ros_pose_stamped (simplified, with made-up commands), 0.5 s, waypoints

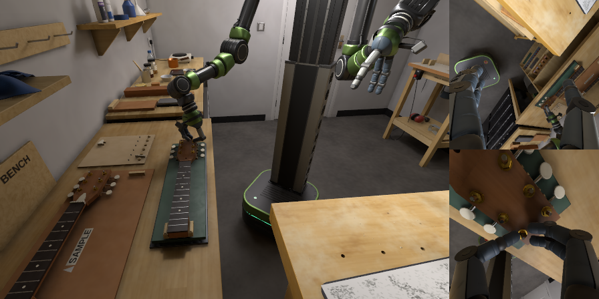R 603 -241 53, 0 -15 -99, 3 -99 15, 12, tips 0 -15 129, 12 13 130, -12 15 131. L 441 323 348, 27 -9 -96, 91 -31 29, 126, tips 0 75 145, 12 -74 147, -12 -74 147. Base. Camera 1182 360 557, -67 -49 -56, -58 81 -2
right_pose: {position: {x: 0.6033, y: -0.2409, z: 0.0529}, orientation: {x: 0.997, y: 0.014, z: 0.000, w: 0.074}}
right_gripper: {position: 0.0118}
right_thumb: {thumb_x: 0.0000, thumb_y: -0.0148, thumb_z: 0.1292}
right_index: {index_x: 0.0115, index_y: 0.0133, index_z: 0.1301}
right_middle: {middle_x: -0.0115, middle_y: 0.0148, middle_z: 0.1310}
left_pose: {position: {x: 0.4412, y: 0.3233, z: 0.3485}, orientation: {x: 0.804, y: 0.577, z: 0.084, w: 0.119}}
left_gripper: {position: 0.1261}
left_thumb: {thumb_x: 0.0000, thumb_y: 0.0752, thumb_z: 0.1454}
left_index: {index_x: 0.0115, index_y: -0.0741, index_z: 0.1465}
left_middle: {middle_x: -0.0115, middle_y: -0.0741, middle_z: 0.1465}
base: {forward: 0.0000, left: 0.0000, turn_left: 0.000}

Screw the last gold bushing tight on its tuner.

right_pose: {position: {x: 0.5999, y: -0.2327, z: 0.0535}, orientation: {x: 0.782, y: 0.620, z: 0.045, w: 0.052}}
right_gripper: {position: 0.0119}
right_thumb: {thumb_x: 0.0000, thumb_y: -0.0149, thumb_z: 0.1291}
right_index: {index_x: 0.0115, index_y: 0.0137, index_z: 0.1303}
right_middle: {middle_x: -0.0115, middle_y: 0.0145, middle_z: 0.1309}
left_pose: {position: {x: 0.4412, y: 0.3235, z: 0.3484}, orientation: {x: 0.804, y: 0.577, z: 0.084, w: 0.119}}
